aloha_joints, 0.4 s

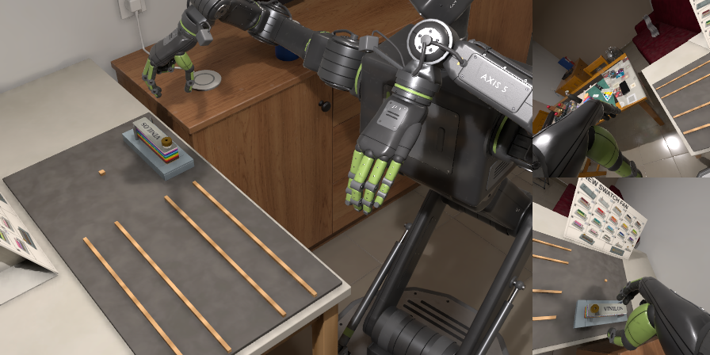R joints 120 113 -81 128 72 -104 46, 263 -524 1050, 0 -1 -100, 74 -67 0, 50, tips 15 14 124, 24 79 126, 6 79 125, -10 41 66, -21 39 60. L joints 131 35 -79 115 99 -101 80, 365 91 1190, 0 0 -100, -100 0 0, 96, tips 15 12 123, 21 -106 124, 4 -106 125, -13 -107 122, -28 -104 102. Torso joints 360. Base. Camera 1082 577 1945, -53 -54 -65, -67 74 -6
[2.284, 0.619, -1.374, 2.000, 1.723, -1.763, 1.402, 1.00, 0.015, 0.012, 0.123, 0.021, -0.106, 0.124, 0.004, -0.106, 0.125, -0.013, -0.107, 0.122, -0.028, -0.104, 0.102, 2.094, 1.965, -1.410, 2.231, 1.251, -1.811, 0.810, 0.52, 0.015, 0.014, 0.124, 0.024, 0.079, 0.126, 0.006, 0.079, 0.125, -0.010, 0.041, 0.066, -0.021, 0.039, 0.060, 0.360, 0.000, 0.000, 0.000]

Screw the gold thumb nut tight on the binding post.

[2.284, 0.620, -1.374, 2.001, 1.723, -1.762, 1.402, 1.00, 0.015, 0.012, 0.123, 0.021, -0.106, 0.124, 0.004, -0.106, 0.125, -0.013, -0.107, 0.122, -0.028, -0.104, 0.102, 2.075, 1.959, -1.381, 2.228, 1.265, -1.821, 0.813, 0.52, 0.015, 0.014, 0.124, 0.023, 0.079, 0.126, 0.006, 0.079, 0.125, -0.010, 0.041, 0.066, -0.021, 0.039, 0.059, 0.361, 0.000, 0.000, 0.000]
